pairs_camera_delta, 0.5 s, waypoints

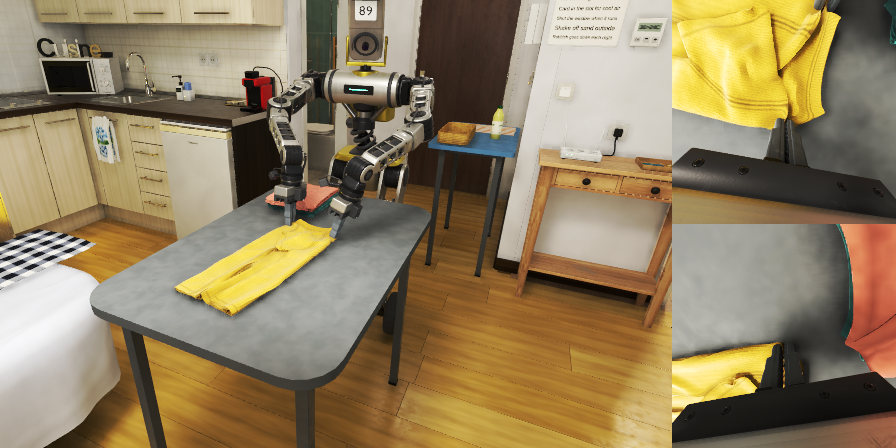R -146 -9 1299, -7 95 31, 48 -24 84, 4. L -4 27 1212, -33 84 42, 46 -24 85, 2. Base. Camera 545, 2 -91 -41

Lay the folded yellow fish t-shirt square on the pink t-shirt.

R: position x=-3 y=+1 z=+1 rotation rx=-1.8 ry=+1.7 rz=-4.0 grip=+1 | L: position x=+1 y=-3 z=+3 rotation rx=-1.8 ry=+1.0 rz=-2.2 grip=+14 | base forward=+0 left=+0 turn_left=+0.0
